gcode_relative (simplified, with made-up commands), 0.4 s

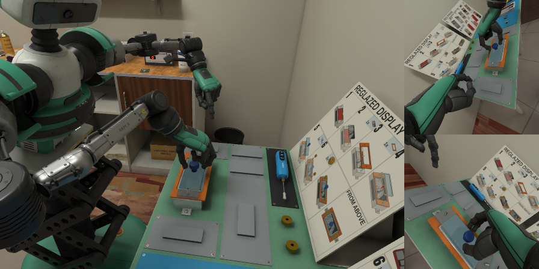R 491 -71 71, -2 3 -100, 95 32 -1, 36, tips 15 21 125, 24 72 125, 6 72 125, -10 41 63, -22 40 57. L 482 185 120, 0 1 -100, -70 72 0, 0, tips 33 -78 95, 29 -110 121, 5 -40 64, -10 -38 59, -22 -38 54. Base. Camera 595 -656 513, -12 85 -51, 99 15 1

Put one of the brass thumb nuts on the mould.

T1 G91 G1 X-0.4 Y-0.7 Z12.1 A0.0 B0.0 C0.0 S36.1
T1 M100 (ring) 0.1 -0.1 2.0
T1 M100 (little) -0.3 0.0 1.3
